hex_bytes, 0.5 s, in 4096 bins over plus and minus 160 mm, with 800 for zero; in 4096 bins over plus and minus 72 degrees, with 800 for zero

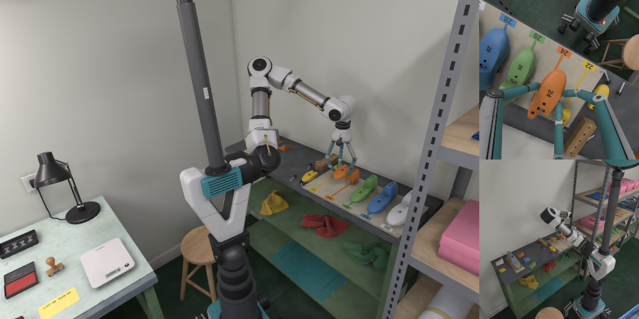R 375 725 1132, -1 100 1, -59 -1 81, 40, tips 0 -52 200, 13 6 200, -12 6 199. Base. Camera 813, -4 49 87, 100 9 0

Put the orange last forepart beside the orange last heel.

8067CC9427FC7F47FFDA3800800800800800800800800800800800800
